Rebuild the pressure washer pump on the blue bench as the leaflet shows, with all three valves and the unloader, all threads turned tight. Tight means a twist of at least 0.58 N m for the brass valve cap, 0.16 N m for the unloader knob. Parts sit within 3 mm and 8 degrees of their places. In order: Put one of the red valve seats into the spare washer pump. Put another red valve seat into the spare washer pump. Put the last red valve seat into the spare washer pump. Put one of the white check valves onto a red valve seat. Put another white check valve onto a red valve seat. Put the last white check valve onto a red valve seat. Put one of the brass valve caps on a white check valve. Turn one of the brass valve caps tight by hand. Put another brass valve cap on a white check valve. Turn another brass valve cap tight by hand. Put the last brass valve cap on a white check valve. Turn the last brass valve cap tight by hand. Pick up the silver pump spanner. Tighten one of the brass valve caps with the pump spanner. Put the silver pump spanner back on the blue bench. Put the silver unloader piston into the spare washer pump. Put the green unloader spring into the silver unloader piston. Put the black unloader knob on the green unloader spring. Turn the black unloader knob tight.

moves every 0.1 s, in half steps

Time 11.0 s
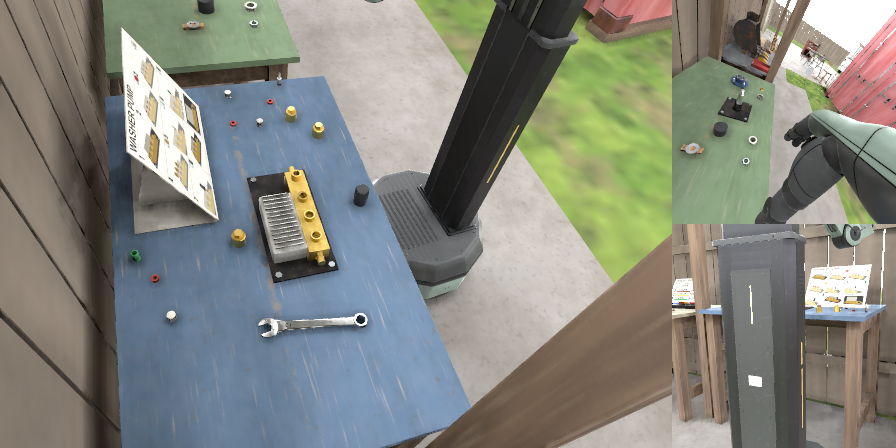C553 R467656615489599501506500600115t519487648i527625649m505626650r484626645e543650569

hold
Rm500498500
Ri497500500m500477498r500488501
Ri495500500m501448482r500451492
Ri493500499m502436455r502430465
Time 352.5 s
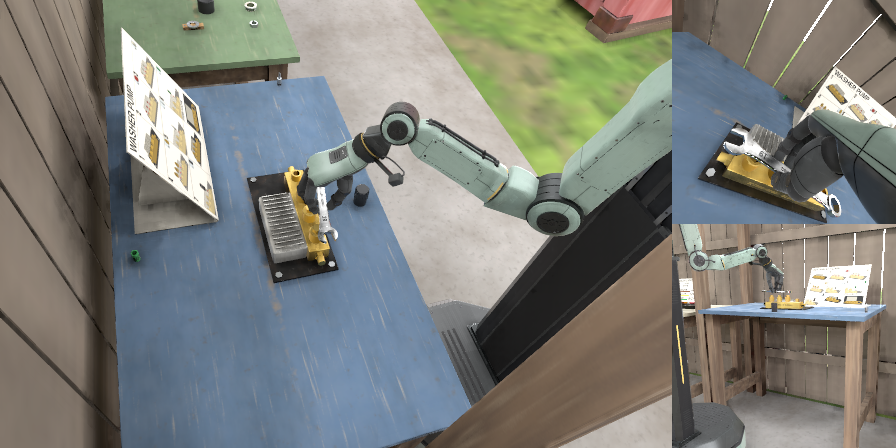C553 R516707421495600499401495489015t519538648i530572650m508572649r486552568e628666397

R522498515500536500500
R522500515502536499500
R522500515503536501500
R524502514502536499500
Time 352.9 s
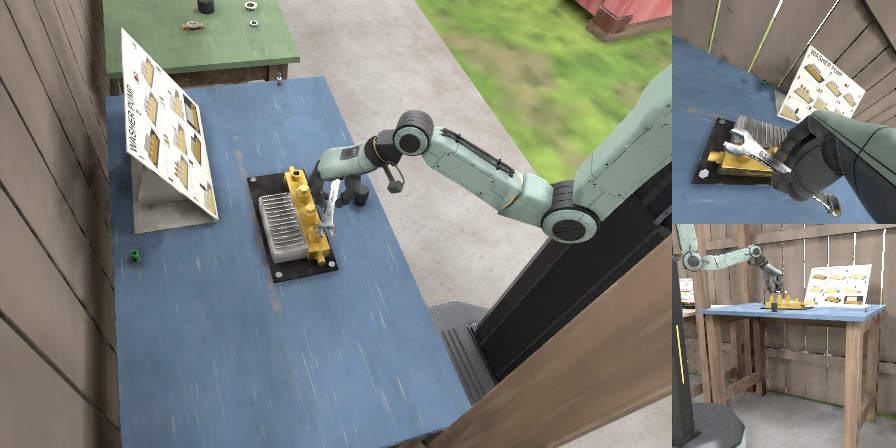C553 R521707425494600501402494520015t519538648i530572650m508572649r486552568e635667394

R524502514500536500500
R523502517500536500500
R523502517502536499500
R522502515502536499500
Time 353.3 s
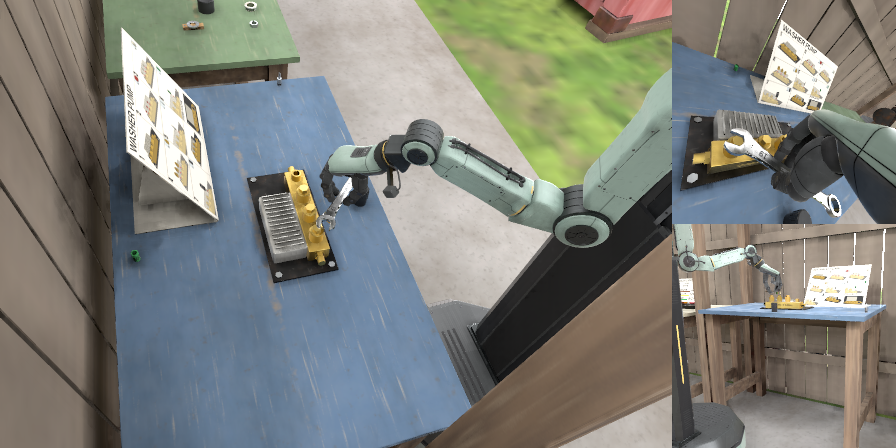C553 R527708429495600502412495546015t519538648i530572650m508572649r486552568e639667393

R522502515502536499500
R521504514500534500500
R518504513500530500500
R512506509502522499500
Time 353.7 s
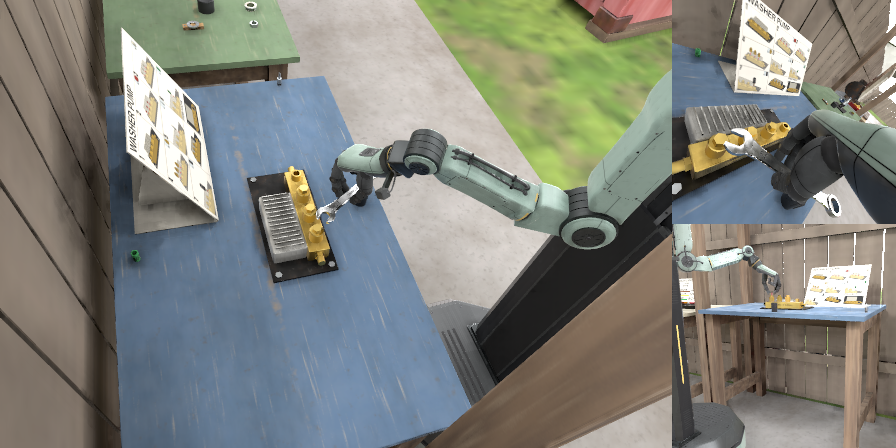C553 R531709432495600503425494565015t519538648i530572650m508572649r486552568e641667392

R507510505502514499500
R504512503
R503506501500502500500
hold
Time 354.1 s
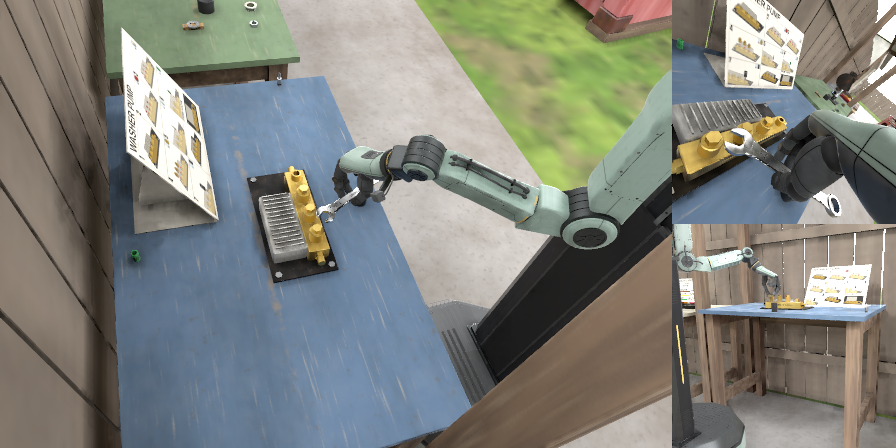C553 R532711433496600504431494572015t519538648i530572650m508572649r486552568e642667392

R500498500
hold
R498500501
R496500502500496500500
R491500505500490500500
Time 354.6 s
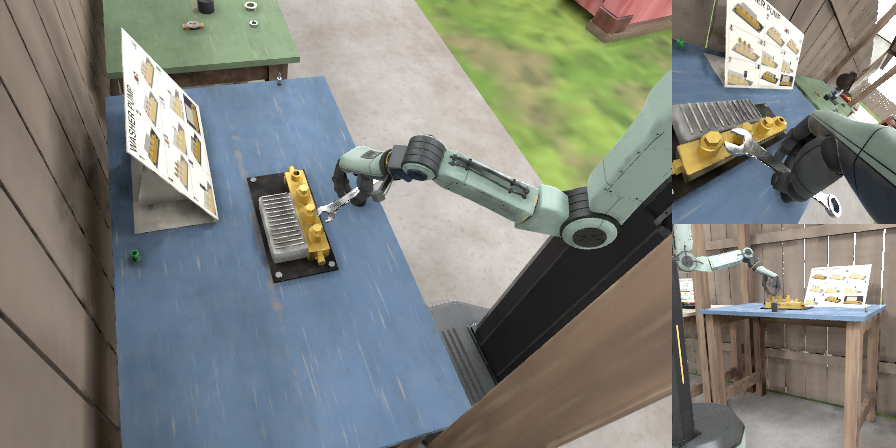C553 R532711433495600504430494571015t519538648i530572650m508572649r486552568e642667392

R488500507499484498500
R482500510500480500500
R478500510500476500500
R474500512500472500500
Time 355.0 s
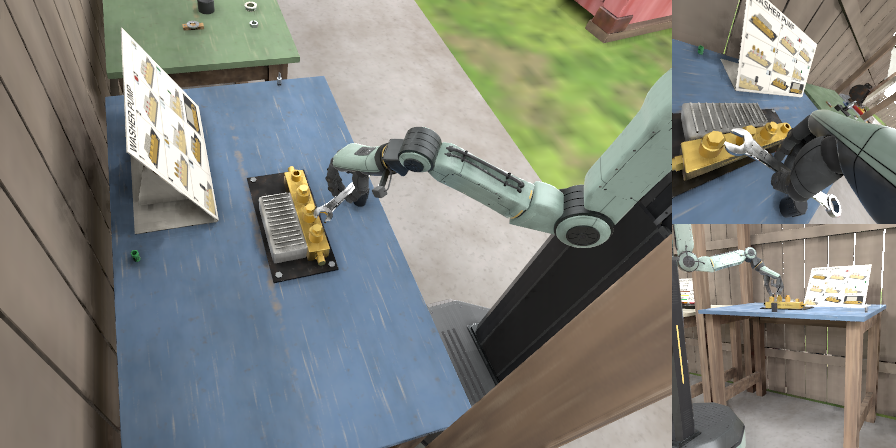C553 R528711435496600503420495560015t519538648i530572650m508572649r486552568e639667393

R473502513500470500500
R475506513500472500500
R479510512500476500500
R484514504500482500500
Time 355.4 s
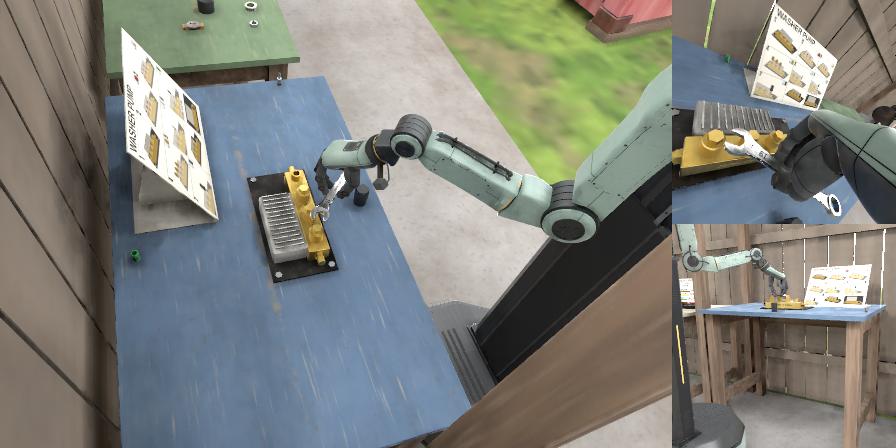C553 R522713438496600502409495542015t519538648i530572650m508572649r486552568e633667395

R492512493
R498508488
R501502486
R499500489
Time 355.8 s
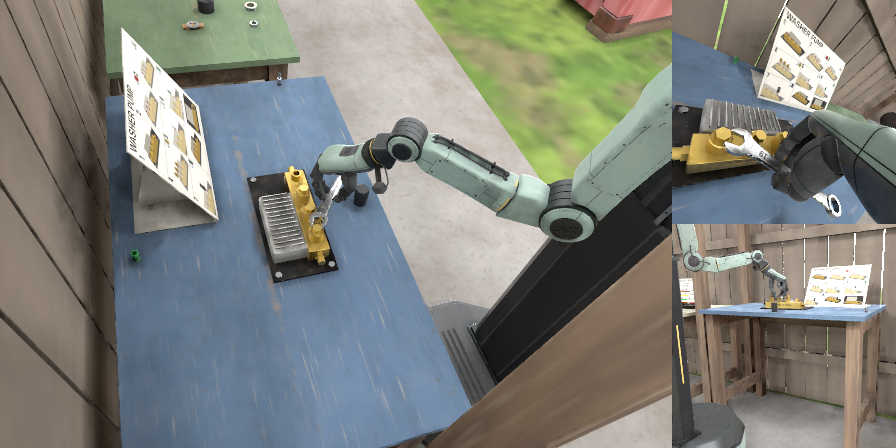C553 R521715435496600502408495539015t519538648i530572650m508572649r486552568e633667395

hold
R500498500
hold
hold
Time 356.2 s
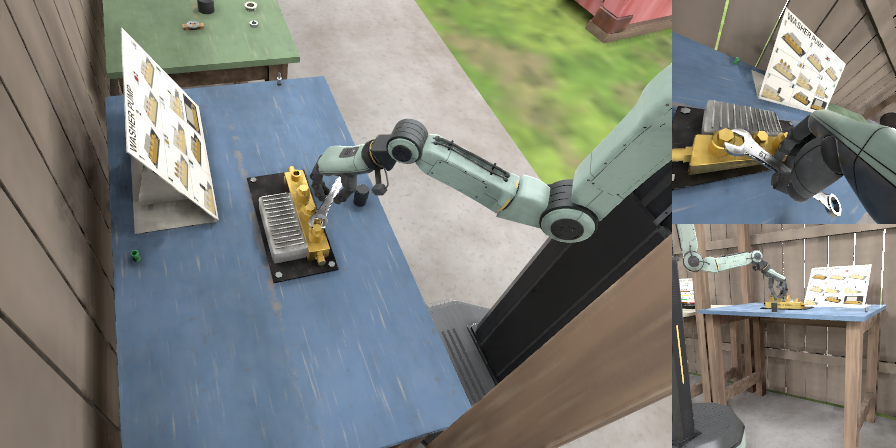C553 R521715435495600502408495539015t519538648i530572650m508572649r486552568e633667395

hold
R501498497
R502498495501500502500
R501498493
R499498494
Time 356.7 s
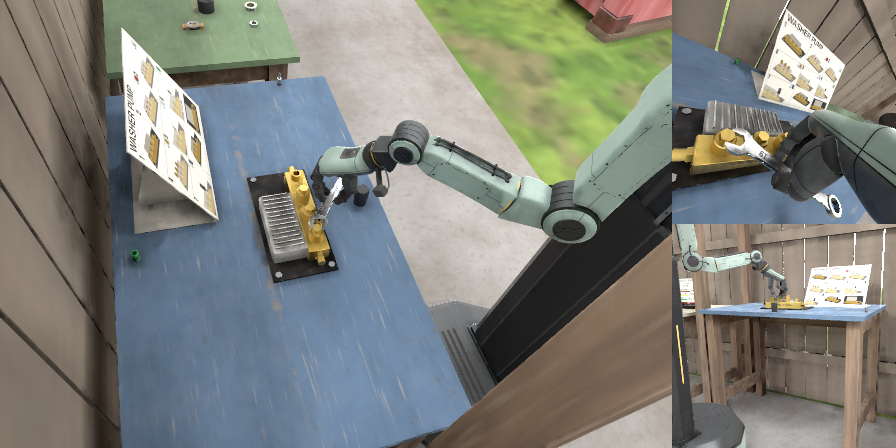C553 R521715434495600502408494539015t519538648i530572650m508572649r486552568e634667395

R498498492
R500500491
R500500491
R500498491
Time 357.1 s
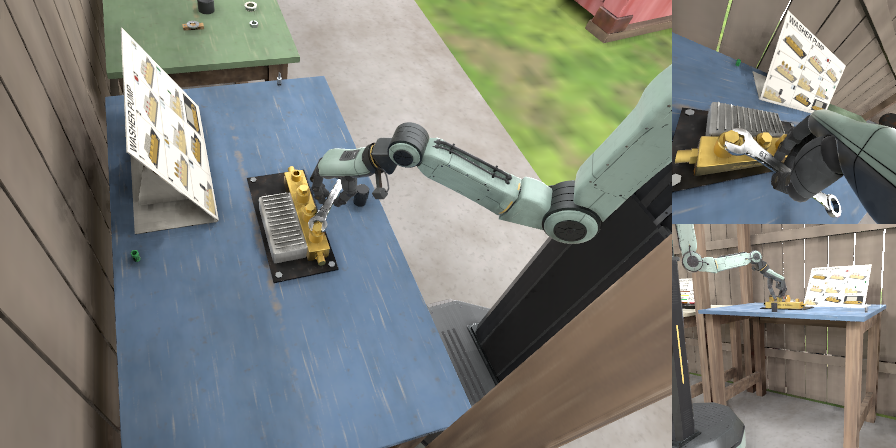C553 R521715433495600502408494539015t519538648i530572650m508572649r486552568e634667394

R500498491
R500498491
hold
hold
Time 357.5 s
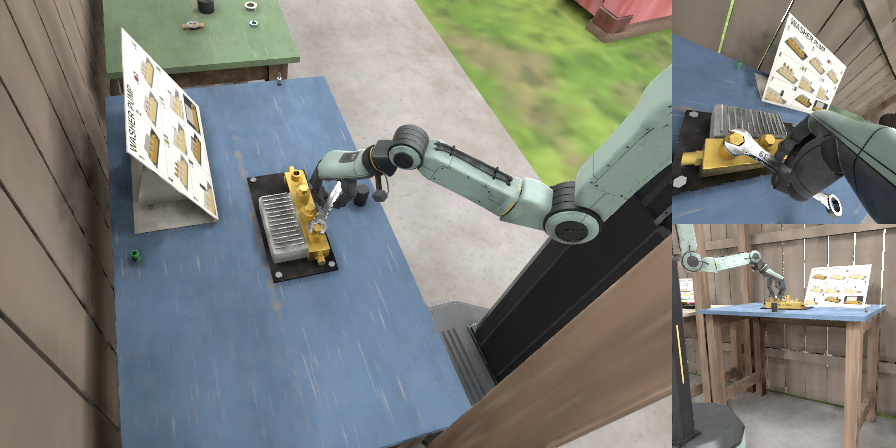C553 R521715431495600502408494539015t519538648i530572650m508572649r486552568e635667394

hold
R502500499500502500500
R506500499500508500500
R510498497500512500500
R512498493500514500500
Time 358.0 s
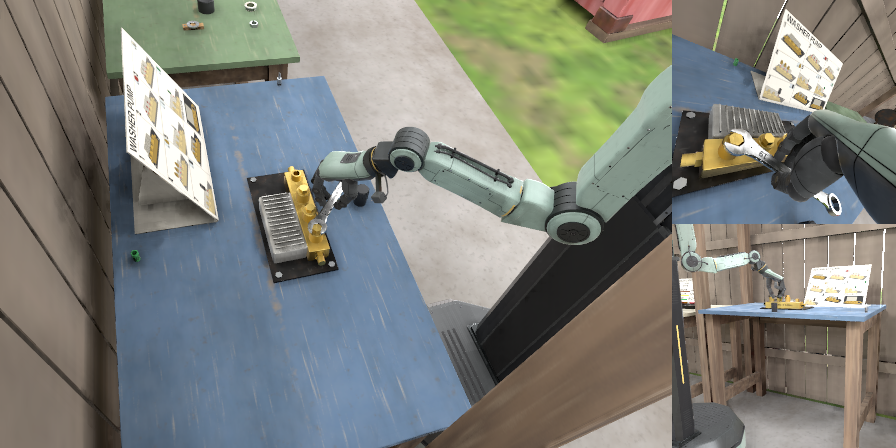C553 R522715431495600503410494543015t519538648i530572650m508573649r486552568e636667394

R512500493500516500500
R512500493500516500500
R512500493499516498500
R514500492499516498500
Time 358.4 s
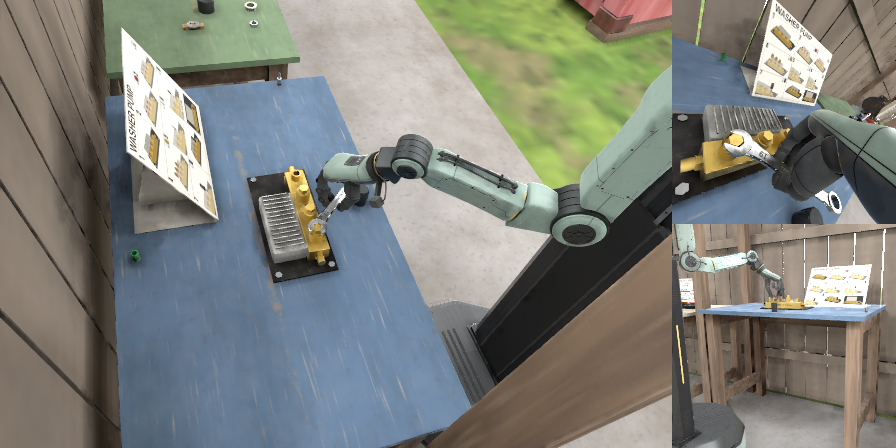C553 R524715430495600503416494554015t519539648i530573650m508573650r486552568e637667393

R514500492502514499500
R514500492502514499500
R513500491500516500500
R513500491500516500500
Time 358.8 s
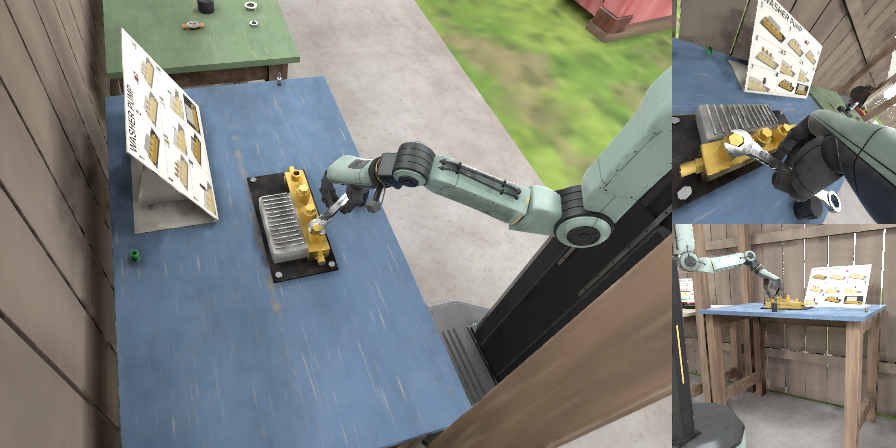C553 R526715428495600504423494563015t519540648i530573650m508574650r486552568e639667392

R513500491499514498500
R513500491499514498500
R511498492499516498500
R512500489499516498500
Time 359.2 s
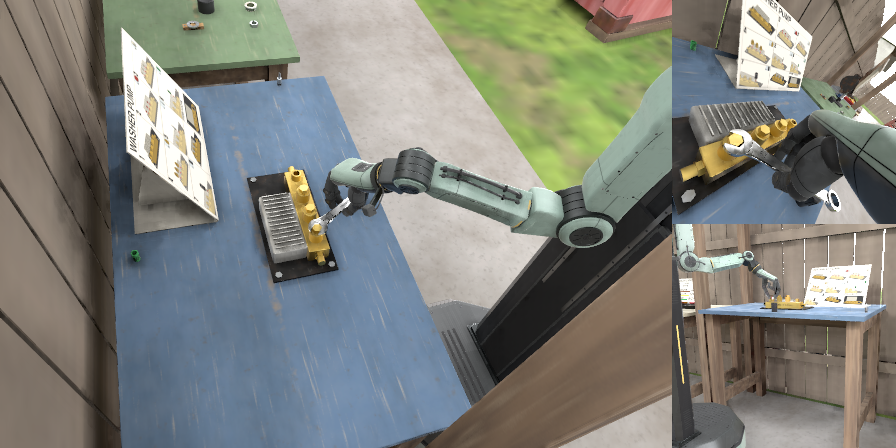C553 R528715427496600504429494570015t519540648i531573650m508574650r486552568e639667392

R512500489500516500500
R512500489500516500500i499488496m500489495
R513500486499514498500
R513500486499514498500
